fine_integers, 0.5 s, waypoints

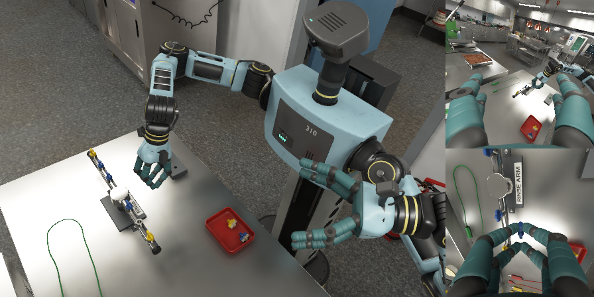R 502 -168 1013, 25 9 -96, -97 2 -25, 0, tips 18 -7 130, 19 10 131, -19 7 130, -19 -4 131. L 413 231 1291, 60 -78 -19, -74 -63 24, 112, tips 19 66 131, 19 -66 131, -19 -66 131, -19 66 131. Base. Camera 745 395 1738, -47 -53 -70, -79 61 6
50209,-16825,101254,-20336,20558,-1670,24,1836,-654,13038,1857,990,13075,-1857,674,13039,-1857,-384,13057,41344,23125,129106,18917,-6572,13828,11170,1858,6612,13103,1857,-6615,13101,-1857,-6615,13101,-1857,6616,13100,0,0,0

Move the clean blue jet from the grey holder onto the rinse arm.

57564,-11103,98783,-20358,20484,3565,0,1836,514,12441,1857,-993,12085,-1857,-1054,12062,-1857,1445,12045,41405,23147,129081,18885,-6570,13825,11170,1858,6612,13103,1857,-6616,13100,-1857,-6616,13100,-1857,6616,13100,-5,3,4
